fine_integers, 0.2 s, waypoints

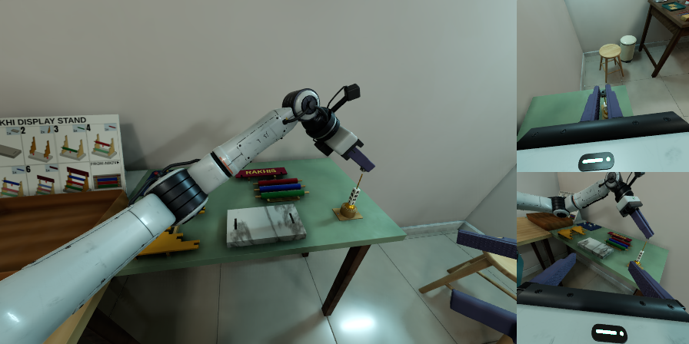R 359 -233 184, 51 80 -33, 84 -55 -4, 128. L 625 -161 191, 30 -74 -61, -93 -37 0, 14. Base. Head 14 33. Camera 156 21 431, 81 20 -54, 24 -97 0
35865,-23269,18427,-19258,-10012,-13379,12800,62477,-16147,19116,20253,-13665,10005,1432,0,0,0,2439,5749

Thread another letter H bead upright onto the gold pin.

35874,-23262,18425,-19260,-10013,-13377,12800,62467,-16112,17592,20242,-13657,10003,843,-4,1,-1,2425,5745
